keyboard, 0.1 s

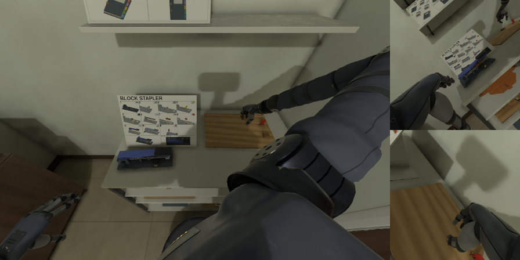R 294 544 541, -1 100 0, -38 0 93, 16, tips 16 25 124, 15 68 125, 7 43 74, -10 40 66, -21 39 60. L -414 510 61, 7 91 42, -15 42 -89, 96, tips 15 12 123, 21 -106 124, 4 -106 125, -13 -107 122, -28 -104 102. Base. Head -41 49. Camera 1467, 0 76 65, 100 0 0

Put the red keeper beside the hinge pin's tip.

R> d22 f3 w9 e3 x1
